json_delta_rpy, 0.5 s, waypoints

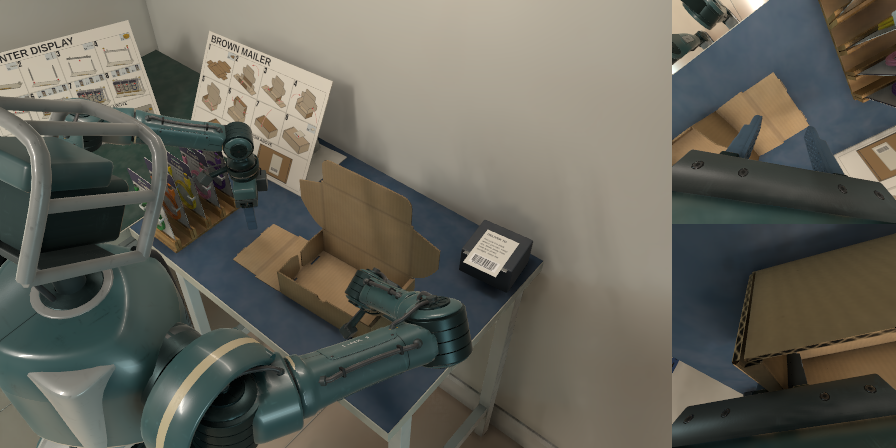R 545 -148 23, 49 0 -87, 0 100 0, 9. L 526 231 113, 1 -1 -100, 74 68 0, 60. Base. Camera -162 -605 1158, 53 45 -72, 62 -79 -4

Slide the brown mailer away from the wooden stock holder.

{"right": {"position": {"x": 19.3, "y": -48.5, "z": -3.0}, "rotation": {"roll": -0.4, "pitch": -0.3, "yaw": 0.0}, "grip": 0.06}, "left": {"position": {"x": 19.1, "y": 18.0, "z": -49.5}, "rotation": {"roll": 0.0, "pitch": 0.2, "yaw": 40.0}}, "base": {"forward": -0.1, "left": 0.0, "turn_left": 0.0}}
